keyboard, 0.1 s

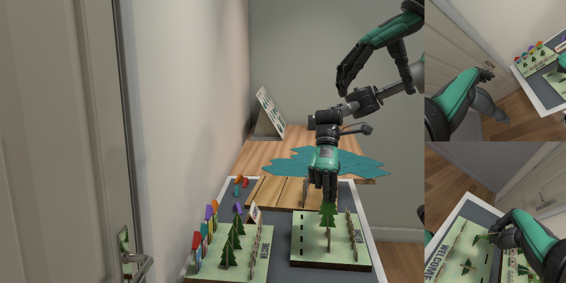R 296 442 1061, -1 100 -3, -33 -3 -94, 0, tips 14 39 125, 25 52 126, 7 54 125, -11 42 56, -22 42 51. L 296 115 778, 0 100 0, 98 0 -19, 96, tips 15 12 123, 21 -106 124, 4 -106 125, -13 -107 122, -28 -104 102. Base. Camera 621, -1 25 97, 100 4 0

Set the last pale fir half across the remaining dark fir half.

R> a1 f6 s1 q2
